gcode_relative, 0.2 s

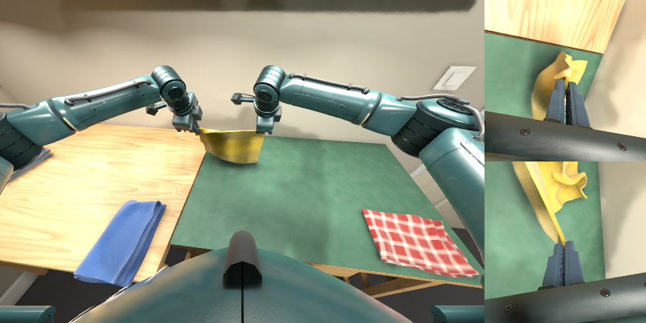R 592 -69 993, 47 -3 -88, 88 -7 47, 2. L 608 168 986, 46 -3 -89, 88 -7 46, 5. Base. Head 0 45. Camera 111 0 1316, 71 0 -71, 0 -100 0

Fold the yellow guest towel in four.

T1 G91 G1 X-8.8 Y-5.2 Z25.8 A-0.4 B-3.1 C0.5 S1.3
T2 G91 G1 X-8.1 Y0.8 Z25.6 A-0.5 B-3.2 C0.5 S6.4
